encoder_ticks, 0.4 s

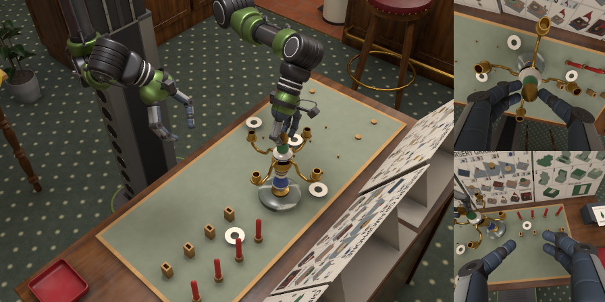R joints 18 1 130 51 -104 84, 522 -249 358, 57 0 -82, 0 -100 -1, 42, tips 0 -30 145, 12 29 147, -12 29 147. L joints -17 37 68 34 -85 120, 662 -24 263, -1 1 -100, 17 -99 -1, 25, tips 0 22 145, 12 -20 145, -12 -20 146. Torso joints 838. Base. Camera 1183 -725 1112, -50 48 -72, 72 70 -4
2250,2057,3529,2623,866,3009,42,0,-30,145,12,29,147,-12,29,147,1851,2465,2817,2440,1083,3413,25,0,22,145,12,-20,145,-12,-20,146,838,0,0,2048

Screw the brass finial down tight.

2249,2058,3528,2623,867,3009,42,0,-30,145,12,28,146,-12,29,146,1802,2394,2934,2135,1266,3970,23,0,23,145,12,-18,146,-12,-17,147,838,0,0,2048
